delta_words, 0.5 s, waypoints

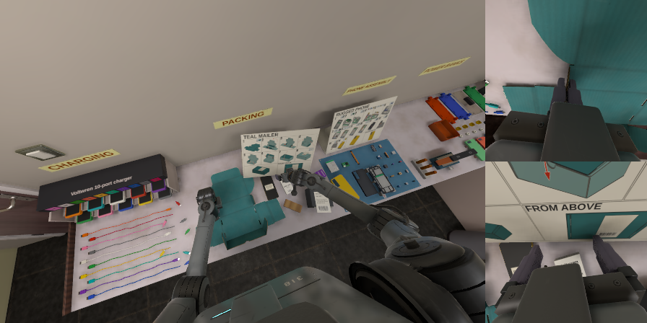R 259 954 283, -9 93 36, 97 0 25, 93. L -148 957 73, 9 96 -25, 97 -3 24, 8. Base. Head -20 69. Camera 1847, 0 93 36, 100 0 0

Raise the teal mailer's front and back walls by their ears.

R left 7 down 1 away 36 ccw 1 open 1 L left 1 near 2 tipnear 1 cw 2 close 8 B500500500
